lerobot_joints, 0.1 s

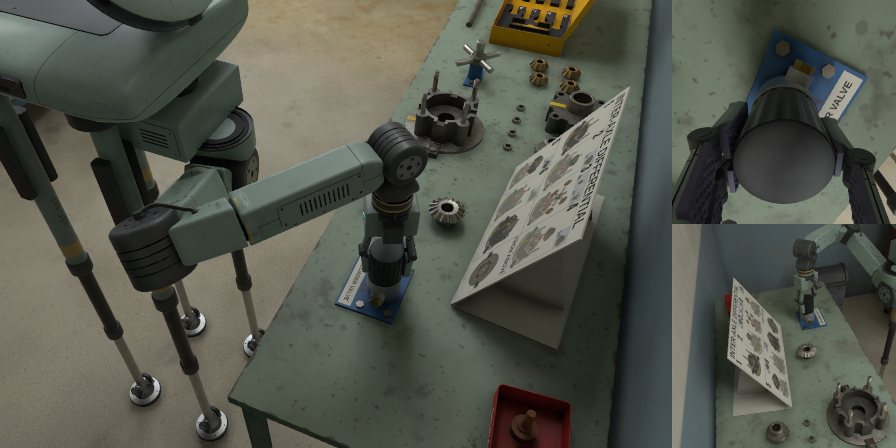R joints 78 113 -67 120 -59 97 -67, 582 -68 83, 0 0 -100, -91 -42 0, 56. Torso joints 549. Camera 747 -686 865, -26 63 -73, 92 39 0
{"j1.pos": 78.3, "j2.pos": 112.6, "j3.pos": -67.0, "j4.pos": 120.4, "j5.pos": -59.1, "j6.pos": 96.8, "j7.pos": -66.5, "grip.pos": 47, "t1.pos": 549.2}

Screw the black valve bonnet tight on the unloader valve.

{"j1.pos": 78.7, "j2.pos": 112.6, "j3.pos": -67.3, "j4.pos": 120.9, "j5.pos": -59.4, "j6.pos": 96.1, "j7.pos": -37.1, "grip.pos": 37, "t1.pos": 551.1}
